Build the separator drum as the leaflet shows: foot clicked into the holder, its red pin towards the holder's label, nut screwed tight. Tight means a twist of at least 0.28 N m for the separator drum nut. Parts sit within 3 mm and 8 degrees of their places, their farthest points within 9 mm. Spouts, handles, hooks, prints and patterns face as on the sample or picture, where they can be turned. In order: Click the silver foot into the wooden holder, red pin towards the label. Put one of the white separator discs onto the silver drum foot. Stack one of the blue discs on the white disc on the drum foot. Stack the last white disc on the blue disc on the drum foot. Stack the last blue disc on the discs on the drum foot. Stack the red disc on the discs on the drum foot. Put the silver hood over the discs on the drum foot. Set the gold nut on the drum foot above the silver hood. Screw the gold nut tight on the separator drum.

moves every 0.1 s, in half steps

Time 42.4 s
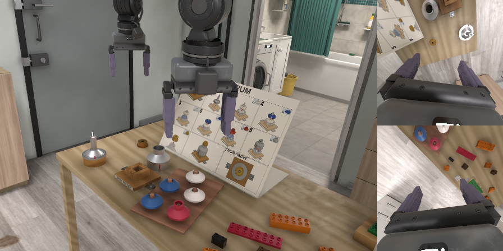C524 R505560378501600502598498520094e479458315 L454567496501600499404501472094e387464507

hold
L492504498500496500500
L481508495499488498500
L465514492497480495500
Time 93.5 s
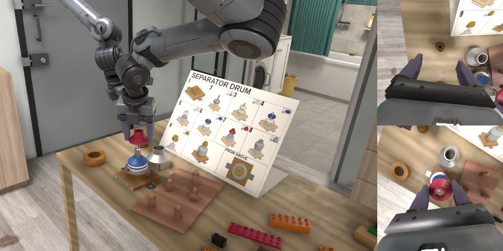C524 R468601451502596529600500494056e525512386 L455604498527594518555500417084e381497521

R491506514
R497504505
R498502501
R500500500500498500500
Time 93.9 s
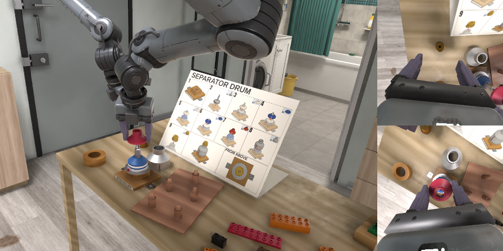C524 R467601452502596529600500495056e524513388 L455604498527594518555500417084e381497521

hold
hold
hold
hold
R500512498
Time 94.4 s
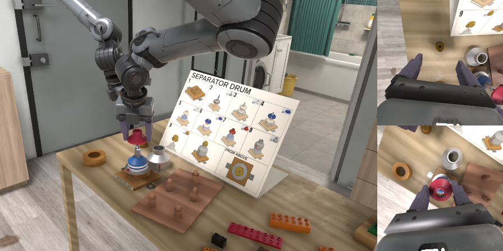C524 R467601453502596529600500496056e524513388 L455604498527594518555500417084e381497521

R500526498
R500540500
R502546500
R500538500
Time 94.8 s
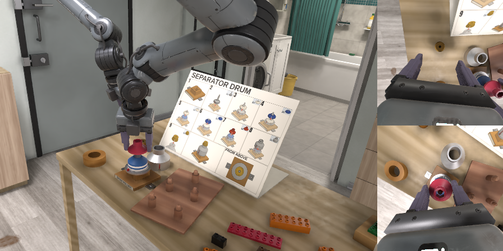C524 R467610452502596529600499496056e522515387 L455604498527594518555500417084e381497521

R498526500
R500526500
R500530500
R500524500
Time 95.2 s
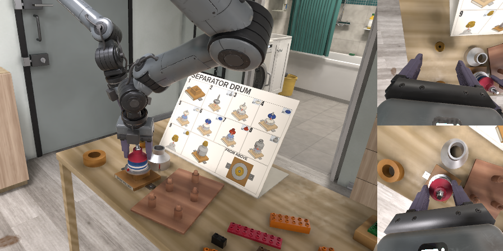C524 R467616452502596529600500496056e521517387 L455604498527594518555500417084e381497521

R500514500500502500514
hold
hold
hold
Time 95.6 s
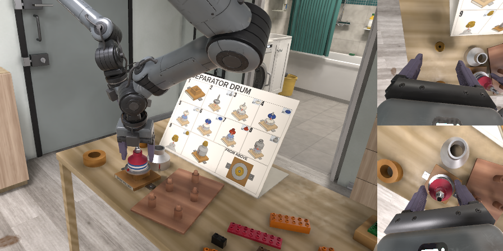C524 R467617452502596529600500495070e520518387 L455604498527594518555500417084e381497521

hold
hold
R500500500
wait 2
R500486500500504500510
R500470498500508500500 L500500498
R506446491500514500500 L511502490
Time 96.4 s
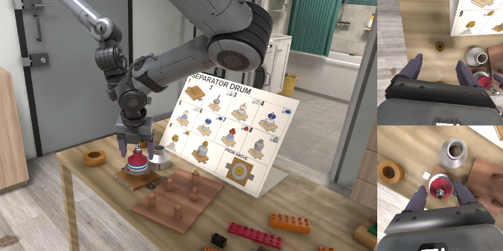C524 R467614452503596529600500492070e521518387 L455604498527594518555500417084e381497521

R513428478500518500500 L521508478
R529430455500520500500e532478466 L540514460
R538442433500522500500e538474449 L556518443
R546458418500522500500 L569522434
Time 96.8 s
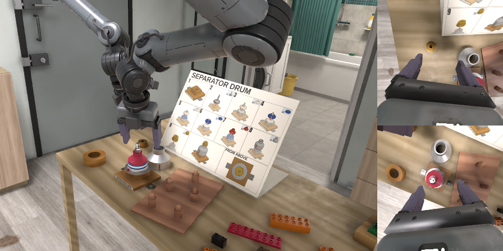C524 R471601445506596529598500480080e527513379 L461606492527594518555500417084e391502518

R549470413500520500500 L570524430
R550482409498520500500 L567522431
R550488407498520500500 L562520438
R550492409500520500500 L543514457
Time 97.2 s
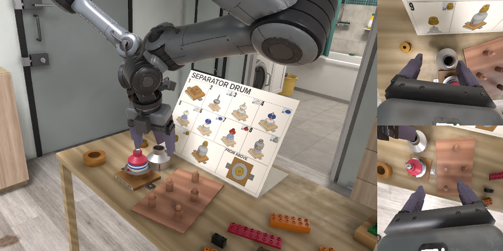C524 R483595423511596527593500462080e535508359 L478612475527594518555500417084e407510507

R550494411500522500500 L525508473
R547496414500520500500 L511504488
R543498422500518500500 L505502497
R532500444500516500500 L502500499
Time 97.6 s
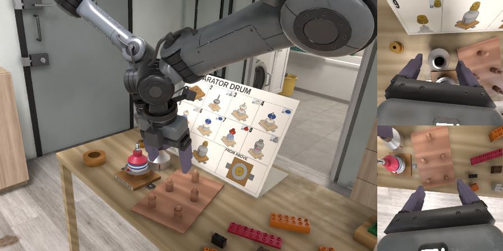C524 R494593404515596525586500449080e536499334 L482613471527594518555500417084e411511504

R518500467500512500500 L500500500
R508500485
R503500495500502500500
R502500499
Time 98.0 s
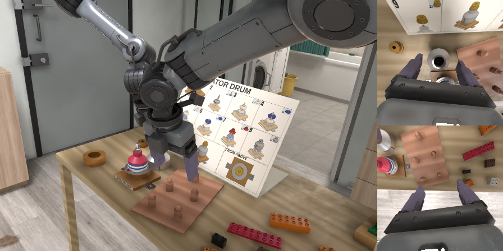C524 R496593399517596524583500444080e535496328 L482613471527594518555500417084e411511504

hold
hold
hold
L500510500500500500472
L500522500
